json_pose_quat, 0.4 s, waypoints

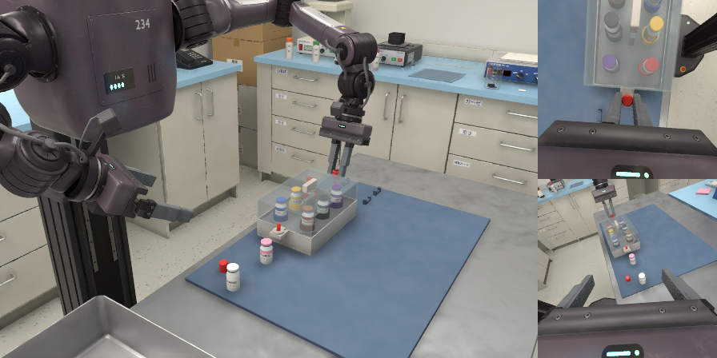R 351 -142 1073, 19 84 -51, 95 -28 -11, 110. L 405 350 949, -1 -31 -95, -100 1 1, 17. Base. Camera 868 -600 1420, -52 74 -43, 82 57 0
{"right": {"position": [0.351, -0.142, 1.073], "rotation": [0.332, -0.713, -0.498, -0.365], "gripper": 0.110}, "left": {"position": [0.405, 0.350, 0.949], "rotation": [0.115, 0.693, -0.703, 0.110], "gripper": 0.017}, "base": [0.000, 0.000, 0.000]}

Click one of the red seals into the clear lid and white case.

{"right": {"position": [0.351, -0.142, 1.072], "rotation": [0.333, -0.713, -0.497, -0.365]}, "left": {"position": [0.405, 0.348, 0.929], "rotation": [0.119, 0.693, -0.702, 0.113], "gripper": 0.011}}
